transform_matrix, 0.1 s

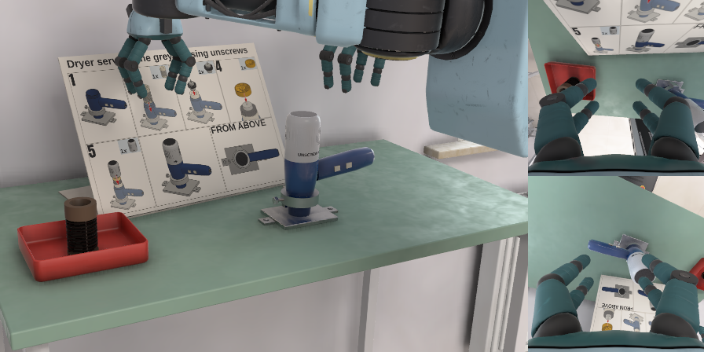R 441 -35 249, 2 1 -100, -24 97 1, 67, tips 19 -42 131, 19 42 131, -19 42 131, -19 -42 131. L 593 260 236, 0 0 -100, 0 -100 0, 51, tips 19 34 131, 19 -33 131, -19 -33 131, -19 33 131. Base. Camera -477 777 477, 78 -54 -32, -56 -83 3
right matrix: -0.970 -0.241 0.015 0.441 -0.241 0.970 0.011 -0.035 -0.017 0.007 -1.000 0.249; gripper: 0.067; thumb: 0.019 -0.042 0.131; index: 0.019 0.042 0.131; middle: -0.019 0.042 0.131; ring: -0.019 -0.042 0.131
left matrix: 1.000 0.000 -0.003 0.593 0.000 -1.000 -0.001 0.260 -0.003 0.001 -1.000 0.236; gripper: 0.051; thumb: 0.019 0.034 0.131; index: 0.019 -0.033 0.131; middle: -0.019 -0.033 0.131; ring: -0.019 0.033 0.131
base: 0.000 0.000 0.000

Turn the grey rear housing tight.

right matrix: -0.970 -0.242 0.004 0.418 -0.242 0.970 0.003 -0.083 -0.005 0.002 -1.000 0.258; thumb: 0.018 -0.041 0.131
left matrix: 1.000 0.000 -0.004 0.593 0.000 -1.000 0.000 0.260 -0.004 0.000 -1.000 0.237; index: 0.019 -0.034 0.131; middle: -0.019 -0.034 0.131
